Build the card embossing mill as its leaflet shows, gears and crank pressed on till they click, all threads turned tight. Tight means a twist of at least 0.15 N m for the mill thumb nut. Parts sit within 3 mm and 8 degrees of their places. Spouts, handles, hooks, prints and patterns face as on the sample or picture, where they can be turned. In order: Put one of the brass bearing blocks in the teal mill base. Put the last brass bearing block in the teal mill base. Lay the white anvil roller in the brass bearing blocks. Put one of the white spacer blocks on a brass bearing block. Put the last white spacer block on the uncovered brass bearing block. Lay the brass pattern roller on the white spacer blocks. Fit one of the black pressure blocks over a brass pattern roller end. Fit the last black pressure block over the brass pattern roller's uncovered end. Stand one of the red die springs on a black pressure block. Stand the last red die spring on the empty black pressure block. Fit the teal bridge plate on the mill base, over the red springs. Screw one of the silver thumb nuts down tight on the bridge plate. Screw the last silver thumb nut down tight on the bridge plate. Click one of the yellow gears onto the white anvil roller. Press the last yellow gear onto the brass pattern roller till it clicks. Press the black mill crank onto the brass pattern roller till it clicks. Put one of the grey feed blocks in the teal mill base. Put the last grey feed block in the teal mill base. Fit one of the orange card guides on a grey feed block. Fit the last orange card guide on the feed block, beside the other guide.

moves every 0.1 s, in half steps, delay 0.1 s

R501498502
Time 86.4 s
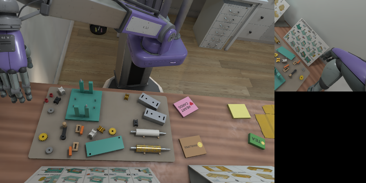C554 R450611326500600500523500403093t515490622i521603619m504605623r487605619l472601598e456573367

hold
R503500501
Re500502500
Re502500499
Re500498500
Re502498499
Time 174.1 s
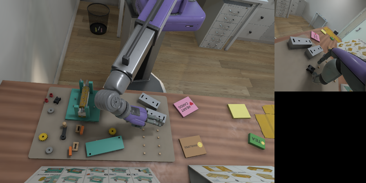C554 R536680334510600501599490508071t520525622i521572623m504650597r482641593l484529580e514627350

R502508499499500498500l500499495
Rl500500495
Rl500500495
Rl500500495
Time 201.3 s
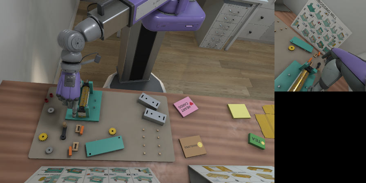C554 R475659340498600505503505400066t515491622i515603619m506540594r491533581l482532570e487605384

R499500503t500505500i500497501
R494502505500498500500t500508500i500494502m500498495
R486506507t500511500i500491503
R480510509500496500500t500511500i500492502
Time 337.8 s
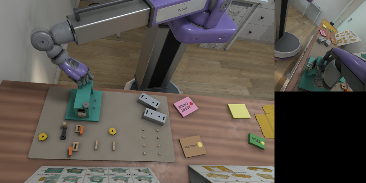C554 R473665370500600500597500477007t518529604i518567605m506536587r492532578l482532571e467612384

R501498502500552500500t500502500i499500500
R501500502501574502500i500501500
R501500502501598502500t500502500
R501498502500612500500t500499500i500498500l501500500
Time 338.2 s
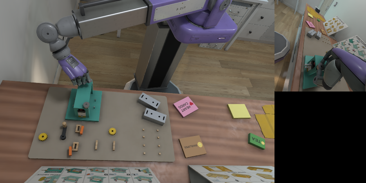C554 R473665370500600501574501433006t517531604i518567605m506536587r492532578l482532571e473612396

R502498504498620501500t501502499i501494498m500499497r500499497l501500498
R502498504499624503500t501505498i501492497m500498496r500499496l502499496
R504500503499624503500t501506497m500498496
R504500503499624503500t500507497i501492497m500498496r500499496l502499496
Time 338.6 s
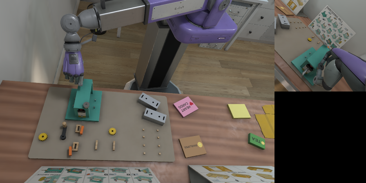C554 R473665371501600501496501400004t518530604i518565604m506535583r492531575l483531567e492612408

R504498503500618504500m500498496r500499496l502499496
R505498502502616504500m500499496r500499496l501499496
R504498500502614504500m500499496r500499496l501499496
R504498500500610504500m500499496r500499496l501499496
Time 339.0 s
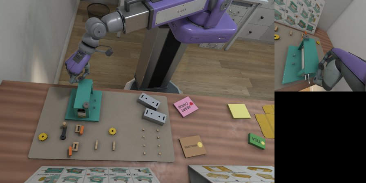C554 R473665371502600501424502436003t518531604i518564605m507533579r492530572l484530563e513611404

R504500500500608504500m500499496r500499496l501500497
R504500498502610504500m500499496r500499496
R504500498504612503500m500499496r500499496l500501499
R502500499504618503500
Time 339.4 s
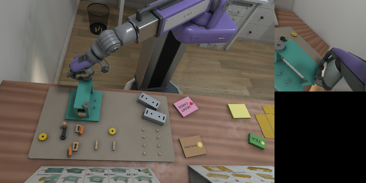C554 R474665371501600499400501498002t517531604i518564605m507532574r492529568l484530559e520611394

R501500497503622501500m500500497r500500496l500501499
R501498497503624501500
R501498497504616500500
R501498497504602500500
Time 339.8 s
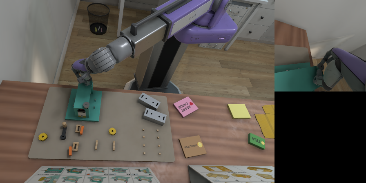C554 R474665371500600499441501581002t517531604i518564605m507532571r492528565l483531558e512612369

R499498498504574498500m500500499r499500497l500500499
R500498500504538498500
hold
hold
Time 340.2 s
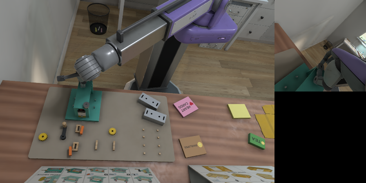C554 R474665371499600500471500596002t517531604i518564605m507532570r492528564l483531556e505612362

R500498500502494499500t501505498i501494497
R498498501500490500500t500502499i500498499r500501500
R499498503500480500500t500499500i500501500r500500501
R501498502500468500500r500500501
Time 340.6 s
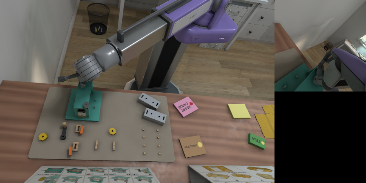C554 R474665371500600500464500593003t517530604i518565605m507532570r492529564l483531556e506612363

R501500502500446500500t500499500i500501500r500500499
R501500502500426500500t500499500i500501500r500500499
R501498502499404498500t500497500i500503500
R499498503500386500500t499494501i499504500m500501504r500500503l500500502
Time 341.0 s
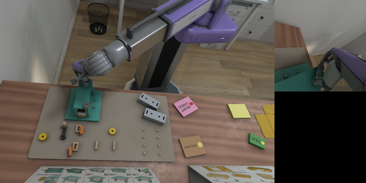C554 R474666371501600500424500565006t517529604i518567605m507532570r492528564l483531556e515612372

R500498504500376500500t499494501m500502509r500499505l500500505
R501498502498376501500t500497500m500502511r499501509l500501510
R501496502498384501500t500500499i500501500m500502511r499501506l500501507
R498496501498390501500m500501503r500501504
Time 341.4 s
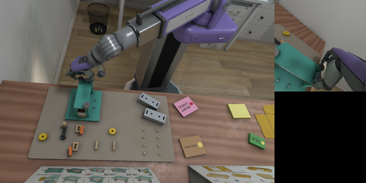C554 R474666371501600501401501485013t517524605i517570605m507534581r492529572l482531564e520611393

R498498501498394501500m500501503r500501503l500500505
R498498501497394499500t500501500m500501503r500501503l500501506
R497498499497390499500m500501503l500500504
R498498496497384499500m500501503r500501502l500501502
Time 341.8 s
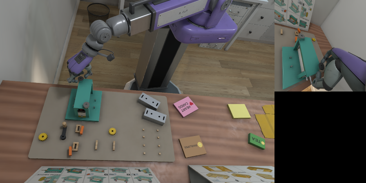C554 R473666371500600502439502421013t517525604i517571605m507535585r492530577l482531569e509611406

R498498496496378497500m499501502r500501501l500501502
R498496496496376497500
R500496496496374497500
R503496496498374496500
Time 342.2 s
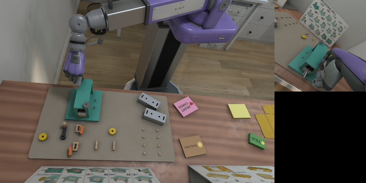C554 R473666371499600501521501402013t517525604i517571605m506536586r492531578l482532570e487612407

R503498496500376496500
R503498496501378497500
R503498496501384497500
R504496498501396497500
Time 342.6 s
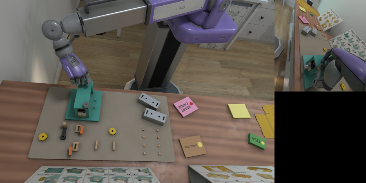C554 R473666370499600500582501443013t517525604i517571605m506536586r492531578l482532570e473612396

R502496499501424497500
R502496499501462497500
hold
R502498499502498499500
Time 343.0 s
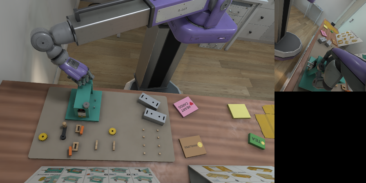C554 R473665370500600500599500484013t517525604i517571605m506536586r492531578l482532570e468612383

hold
hold
R503498501500504500500t500503500i500497500
R503498501500510500500t501505500i501495500
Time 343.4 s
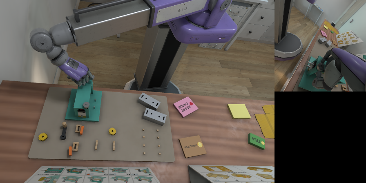C554 R473665370500600501599500484013t517525604i517571605m506536586r492531578l482532570e467612382

R503498501500520500500
R500498500500532500500i500495499
R500498500500554500500t500502500i500495499
R501498502498570501500i500499500
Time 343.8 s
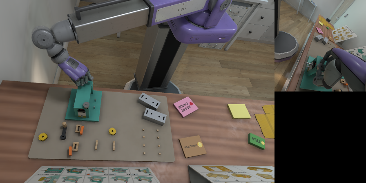C554 R473665370500600501592500460005t518530604i518566605m506536586r492531578l482532570e468612388

R501498502498564501500t500502500
R501498502498550501500t500500499i500497499
R500500500500542500500t501503498i501493497m501499497r500499496l501499497
R501500502500540500500t501505497i502491495m501498496l502499496
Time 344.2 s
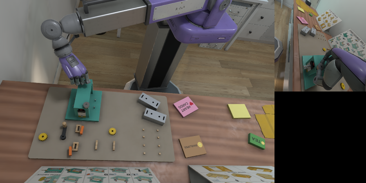C554 R473665370500600500572500431005t517530604i518565606m506536586r492531578l482532570e472612396

R501498502500540500500m501498496r500499496
R501498502499546503500t500507497i501491496m500498496r500499496l502500496
R501498502499574503500i501492496m500498496r500499496l501499496
R502498504501602502500m500499496r500499496
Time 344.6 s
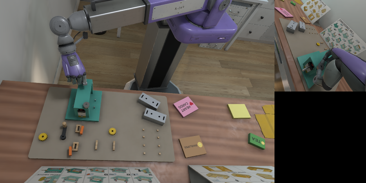C554 R473666370500600501537501407003t518531604i518564605m507533581r492530573l483531564e482612404

R502498504500616500500m500499496r500499496l501499496
R504498503501622502500m500499496r500499496l501500496
R504498503499620503500m500499496r500499496
R504498503499618503500m500499496r500499496l500500498
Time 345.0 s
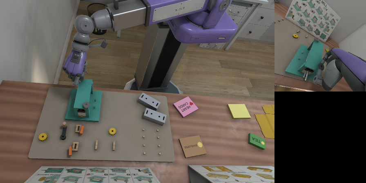C554 R473666371501600501455501411002t518531604i518564605m507532576r492529569l484530559e504611408

R503498501502612504500t501506497m500500496r500499496l500500498
R504498500502608504500
R504500498502608504500
R504500498501608502500m500501498r500501498l500501500
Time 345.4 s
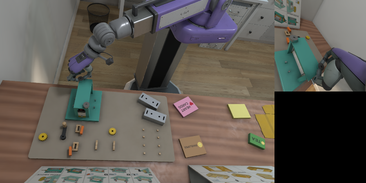C554 R474666372501600500405501469002t518531604i518564605m507532572r492528566l483530557e519611398

R504498498504614503500
R502498499504618503500
R501498497504622503500m500500499r500501497
R501500497503624501500
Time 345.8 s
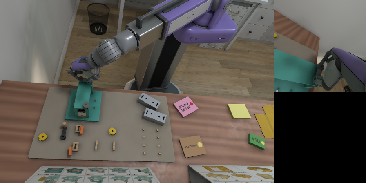C554 R474666371500600499413501549002t518531604i518564605m507533571r492529565l483531557e519612378

R501498497504616498500
R501498497504602498500
R499498498504574498500
R500498500504538498500
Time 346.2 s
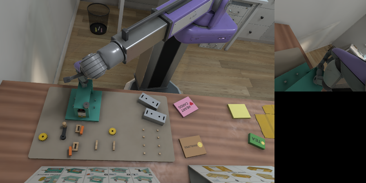C554 R474666371499600499466501594002t518531604i518564605m507532570r492529564l483531557e506612364

hold
hold
hold
R500498500502496499500t501504498i501495498r500500499
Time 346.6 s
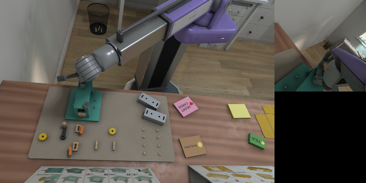C554 R474666371500600500471500596002t518531604i518564605m507532570r493529564l483531557e505612362

R500498500502490499500t500501500i500499500r500500499l501500500
R500498500502480499500t500499500i500501500r499500500l499500500
R499498503502468499500r499500500l499500500
R499498503500446500500t500498500i500501500r499500500l500500501
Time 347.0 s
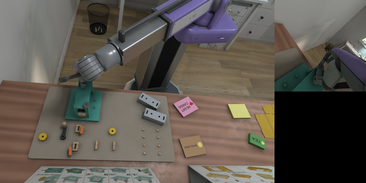C554 R474666371500600501458499591004t518530604i518565605m507532570r492529564l482531556e507612364

R501498502500426500500t500498500i500501500r501500500l501500500
R501498502499404498500t499495500i499505500r501500500
R501498502499386498500t499494501i499505500m500501508r500500506l501500505
R501498502498380501500t499496500m500502509r499501506l500499507
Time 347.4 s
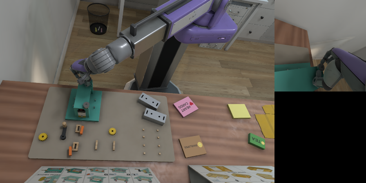C554 R474666371501600501412501547010t517525604i518569605m507532571r493529565l483531557e518612378

R501498502498378501500t500499500m500502509r499500505l500500506
R499498503498384501500t500501499m499503509r499500503l499501509
R499498503498388501500i500499500m499502507r500501503
R498498501498392501500m500501503r500501503
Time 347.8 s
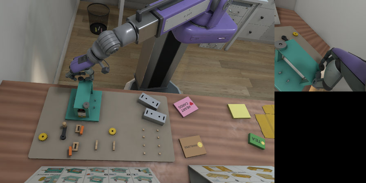C554 R474666371501600501403502476013t517524604i517571605m506535582r492529572l482531565e520611393

R497498499498392501500m500501503r500501503l501501504
R497498499497390499500r499501503
R497498499497384499500r499501503
R498496496496378497500
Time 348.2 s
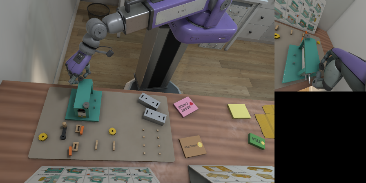C554 R473666371500600502457502410013t517525604i517570606m506536586r491531576l482532570e504612408

R500496496496376497500m500500501
R505496493498374496500r500500501
R510498493499374498500
R511498495499376498500i500499499
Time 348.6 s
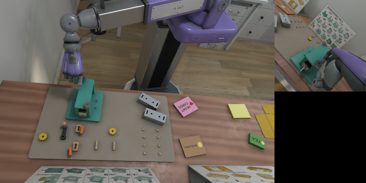C554 R473666371499600501541501409013t517525604i517570606m506536587r491531578l482532570e481612404

R504498498501376497500i500500499
R502498499501382497500l500501501
R504498498501398497500
R504496498503426496500i500499500
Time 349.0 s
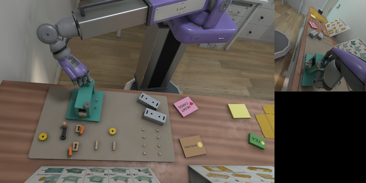C554 R473666370499600499594501467014t517525604i517571605m506536587r491531579l482532571e469612388

R502496499504460498500
R500498500502488499500
R501498502
Ri500497499
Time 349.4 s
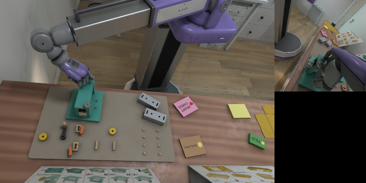C554 R473666370500600500599500484014t517525604i517572606m506536587r491532579l481532571e467612382

Rt500498500i500500499
hold
Ri500501499
hold
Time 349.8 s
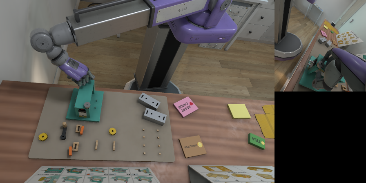C554 R473666370500600501599500484017t517523604i517574605m506536587r491532579l481532571e467612383

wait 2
R503484501
R504474500i500499500
R510476502
R514488502
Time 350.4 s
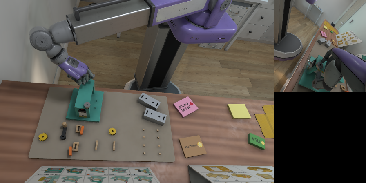C554 R473663370500600501599500484017t517523604i517573605m506536587r491532579l481532571e468610383

R512494501
hold
hold
hold
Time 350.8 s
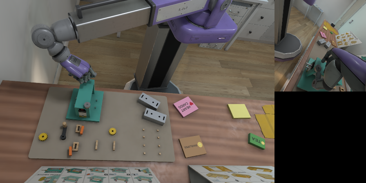C554 R475661370500600500599500484016t517523604i517573605m506536587r491532579l481532571e469609383

R503506501t500501500
R503514501t500503500i500497500m500500499r500500498l501500499
R503518501t500501500i500499500m500501500r500500499l501500500
R500516500t500501500i500499500
R500508500t500504499i500496499m500499498r500499498l501500499
